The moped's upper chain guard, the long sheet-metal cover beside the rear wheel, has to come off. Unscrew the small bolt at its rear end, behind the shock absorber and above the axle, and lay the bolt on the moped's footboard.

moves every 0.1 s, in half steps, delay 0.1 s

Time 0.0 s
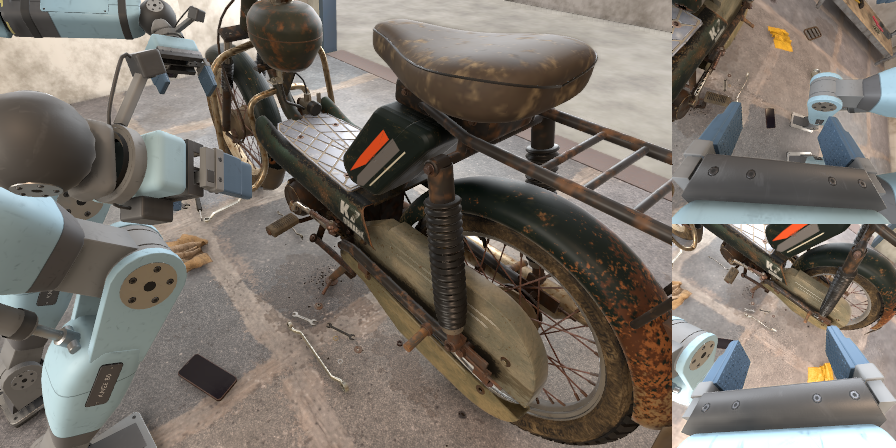C540 R460565350544565562590466473094e348511290 L421578459542557430434467433094e307535462

hold
Le494494523
Le488482560
Le487472580
Le490468584
Le496464582
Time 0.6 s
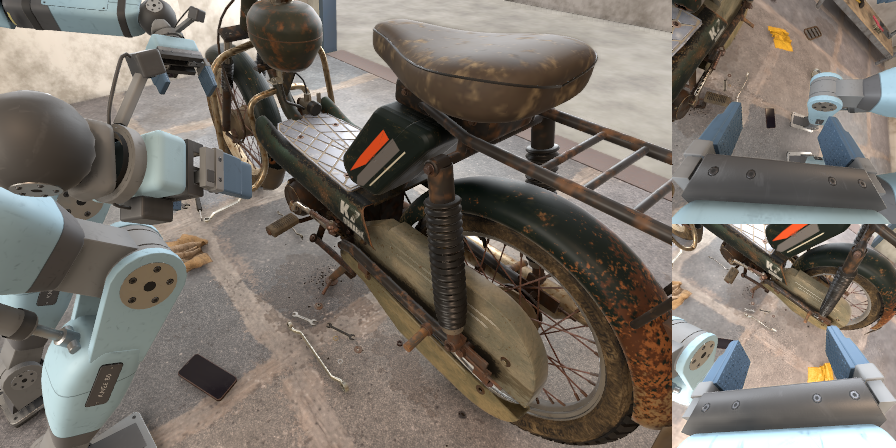C540 R460565350544565562590466473094e348511290 L421578459542558430434467433094e305530477

Le502460581
Le509458574
Le514456571
Le517454568
Le522454562
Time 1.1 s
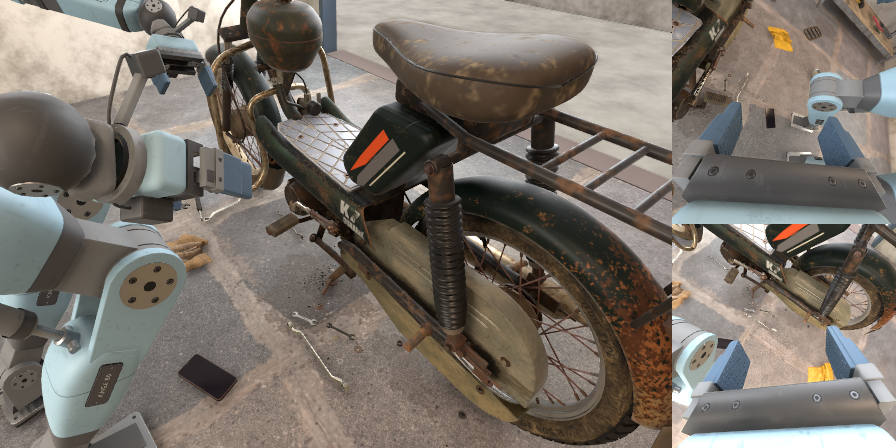C540 R460565350544565562590466473094e348511290 L421578459542558430434467433094e307518497

Le525452558
Le529452552
Le530452548
Le524462535
hold
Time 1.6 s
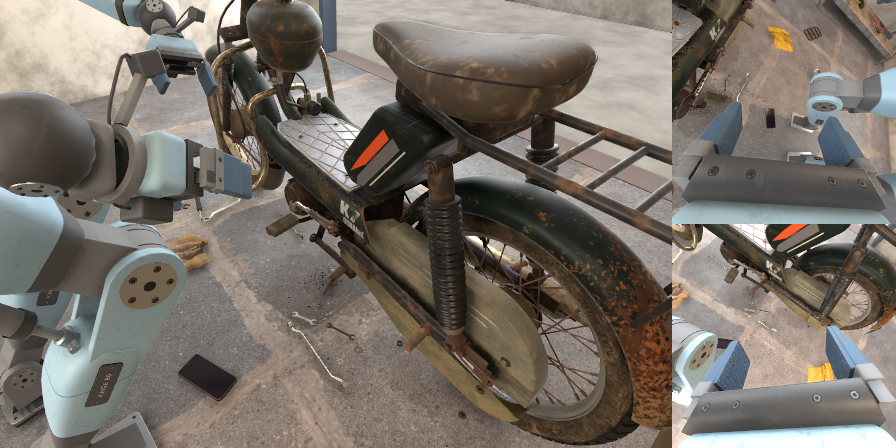C540 R460565350544565562590466473094e348511290 L420578459542557430434467433094e314506511

hold
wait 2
R500502500
R500504500
R500508500e500508500 Le500502506
R500512500e500514500 L500498500e499506511
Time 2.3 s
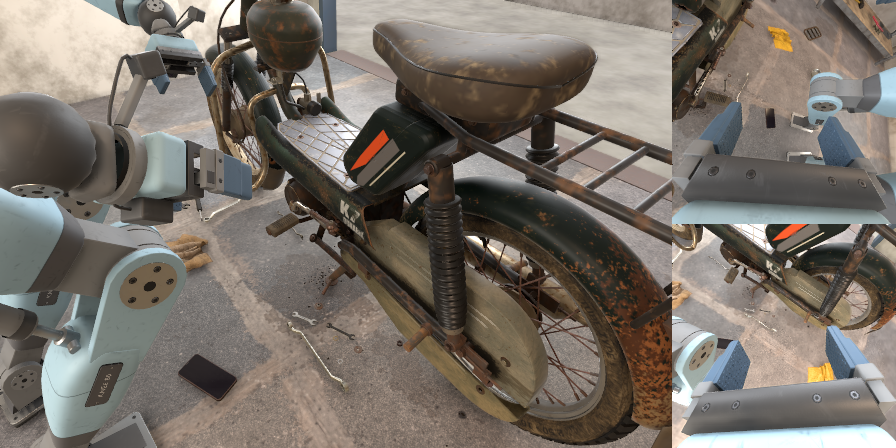C540 R460566350544565562590466473094e348511290 L420578459542557430434467433094e314506511

R500514500e500518500 Le497508511
R500518500e500518500 Le496508509
R500522500e500522500 Le497510511
R500524500e500526500 Le497512513
R500528500e500528500 Le497514513
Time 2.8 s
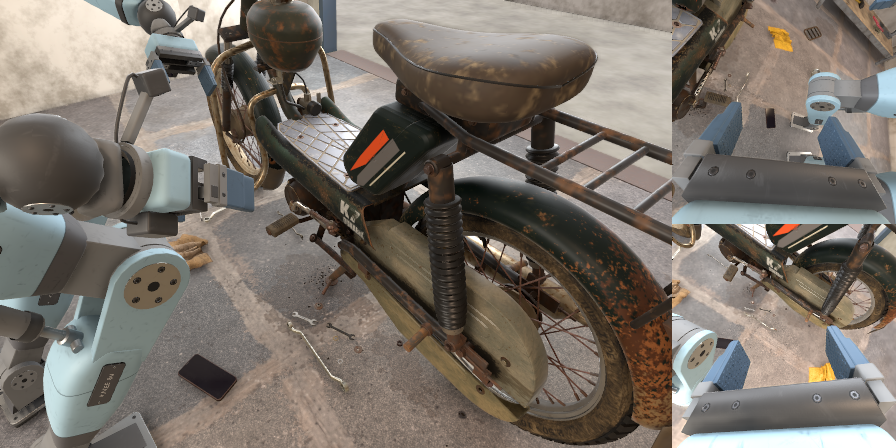C540 R460571350544565562590466473094e348517290 L420578459542558430434467433094e313508514

R500530500e500532500 Le496516514
R500534500e500534500 Le496516516
R500536500e500536500 Le496518516
R500538500e500538500 Le496518516
R500540500e500540500 Le496518516
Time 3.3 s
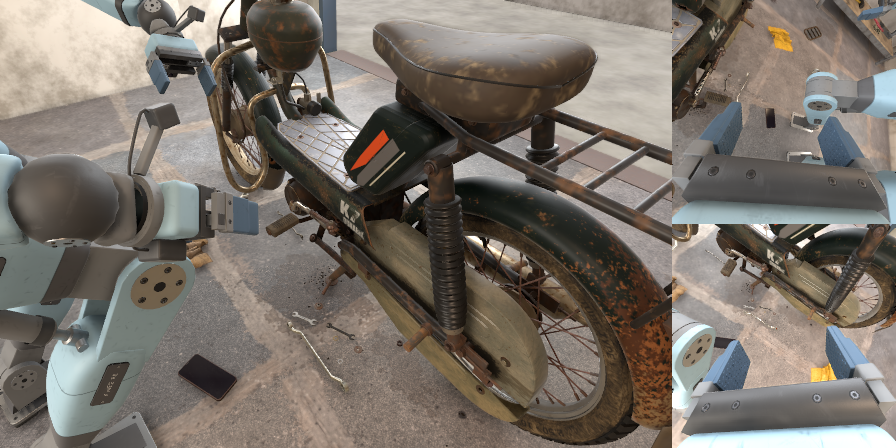C540 R460581350544565562590466473094e348527290 L420578459542558430434467433094e312513518

R500540500e500540500 Le496518516
R500542500e500540500 Le496520516
R500544500e500542500 Le498520515
R500546500e500542500 Le498520515
R500546500e500542500 Le497520513
